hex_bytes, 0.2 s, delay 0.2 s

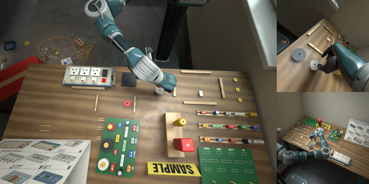R 131 589 237, 0 100 -1, 100 0 2, 16, tips 15 25 124, 15 68 125, 6 44 75, -10 40 66, -22 39 60. Base. Camera 667, 0 95 33, 100 -1 0

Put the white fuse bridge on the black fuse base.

78EA9D83A7ED7F87D5D5E800800800800800800800800800800800800800800800800800800
